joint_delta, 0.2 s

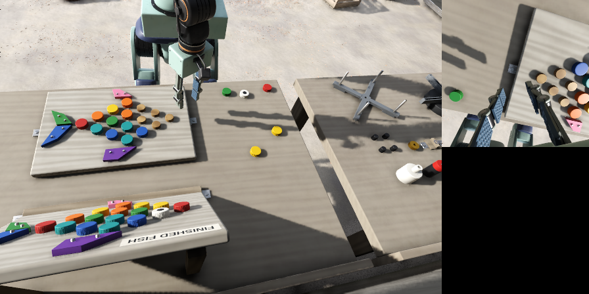R joints 22 22 30 139 -28 27 -1, 329 22 79, -4 -3 -100, 55 -83 0, 48. Torso joints 349. Base. Camera 868 -23 639, -53 18 -83, 14 98 13

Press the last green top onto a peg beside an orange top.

R418491510522514504583500 B500500500
